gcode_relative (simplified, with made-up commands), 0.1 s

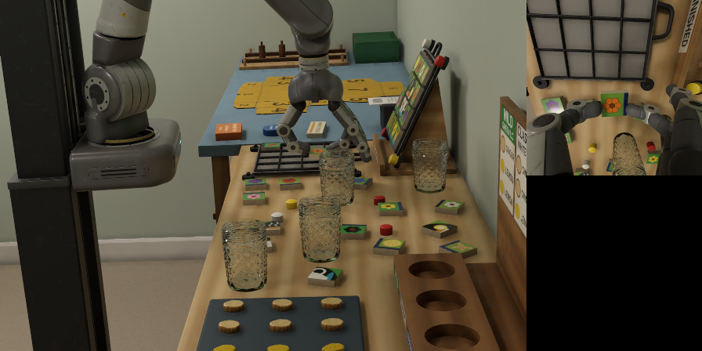R 463 2 62, 2 1 -100, 99 -11 2, 36, tips 0 -31 158, 30 95 176, 0 29 160, -30 96 176. Base. Camera 326 -1764 563, 1 96 -30, 100 -3 -6

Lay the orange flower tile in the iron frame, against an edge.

G91 G1 X-1.2 Y6.1 Z0.0 A-0.5 B0.0 C-8.1 S21.2
